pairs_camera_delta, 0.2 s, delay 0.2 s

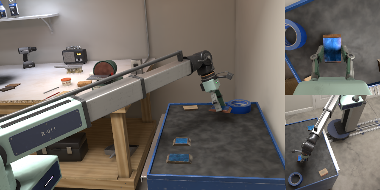R 351 50 1350, 40 91 13, -46 32 -83, 52. Base. Camera 590, -9 -94 -32

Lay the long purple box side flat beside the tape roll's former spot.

position x=-109 y=+18 z=-23 rotation rx=-0.7 ry=-7.8 rz=-2.7 grip=-9 | base forward=+0 left=+0 turn_left=+0.0
